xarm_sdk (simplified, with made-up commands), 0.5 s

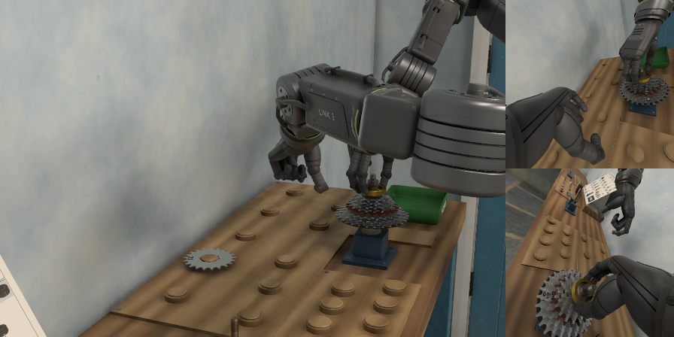R 411 6 129, 0 -1 -100, 53 85 -1, 38, tips 12 14 104, 20 65 105, 5 65 105, -8 33 50, -18 33 45. L 469 177 169, -18 -20 -96, -74 67 0, 27, tips 13 -12 90, 13 -66 91, 5 -37 62, -8 -34 55, -18 -33 50. Base. Camera 155 1147 498, 37 -88 -28, -92 -39 -1
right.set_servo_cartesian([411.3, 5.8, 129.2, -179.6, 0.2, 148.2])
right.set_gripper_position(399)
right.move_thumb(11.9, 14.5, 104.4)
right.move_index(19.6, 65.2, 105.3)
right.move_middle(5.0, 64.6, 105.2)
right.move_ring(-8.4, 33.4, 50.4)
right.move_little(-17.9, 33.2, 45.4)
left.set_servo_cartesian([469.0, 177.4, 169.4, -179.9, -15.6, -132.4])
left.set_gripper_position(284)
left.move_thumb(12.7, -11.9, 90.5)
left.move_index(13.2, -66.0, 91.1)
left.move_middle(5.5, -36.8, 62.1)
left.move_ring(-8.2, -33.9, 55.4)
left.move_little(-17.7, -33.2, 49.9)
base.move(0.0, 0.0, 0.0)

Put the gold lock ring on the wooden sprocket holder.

right.set_servo_cartesian([411.4, 5.4, 131.2, -179.9, 0.0, 157.1])
right.set_gripper_position(241)
right.move_thumb(13.7, 32.5, 100.5)
right.move_index(18.6, 54.9, 103.5)
right.move_middle(5.0, 55.3, 103.1)
right.move_ring(-8.3, 34.4, 48.2)
right.move_little(-17.8, 34.1, 43.9)
left.set_servo_cartesian([469.0, 177.0, 169.8, -179.9, -15.6, -132.4])
left.move_index(12.7, -66.0, 91.0)
left.move_middle(5.5, -36.5, 62.0)
left.move_ring(-8.3, -33.9, 54.8)
left.move_little(-17.9, -33.2, 49.3)
